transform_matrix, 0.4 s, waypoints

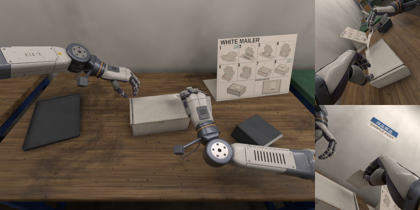R 543 -96 178, 90 22 -39, 37 11 92, 0, tips 15 42 124, 20 54 125, 5 52 126, -13 48 121, -28 50 109. L 597 112 147, 8 -23 -97, -19 95 -24, 22, tips 15 -28 125, 21 -65 126, 4 -65 125, -13 -66 121, -27 -68 110. Base. Head 0 45. Camera 132 0 548, 71 0 -71, 0 -100 0
right matrix: -0.243 0.373 0.895 0.543 0.970 0.109 0.217 -0.096 -0.016 0.921 -0.389 0.178; gripper: 0.000; thumb: 0.015 0.042 0.124; index: 0.020 0.054 0.125; middle: 0.005 0.052 0.126; ring: -0.013 0.048 0.121; little: -0.028 0.050 0.109
left matrix: -0.979 -0.188 0.076 0.597 -0.201 0.952 -0.231 0.112 -0.029 -0.241 -0.970 0.147; gripper: 0.022; thumb: 0.015 -0.028 0.125; index: 0.021 -0.065 0.126; middle: 0.004 -0.065 0.125; ring: -0.013 -0.066 0.121; little: -0.027 -0.068 0.110
base: 0.000 0.000 0.000
head: 0.000 0.785

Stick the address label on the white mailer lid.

right matrix: -0.187 0.379 0.906 0.572 0.982 0.088 0.166 -0.019 -0.017 0.921 -0.389 0.177; thumb: 0.016 0.054 0.120; index: 0.020 0.047 0.122; middle: 0.005 0.045 0.122; ring: -0.013 0.047 0.121
left matrix: -0.979 -0.189 0.077 0.597 -0.201 0.952 -0.232 0.112 -0.029 -0.243 -0.970 0.147; thumb: 0.016 -0.028 0.124; index: 0.021 -0.066 0.125; middle: 0.004 -0.066 0.125; little: -0.027 -0.069 0.110
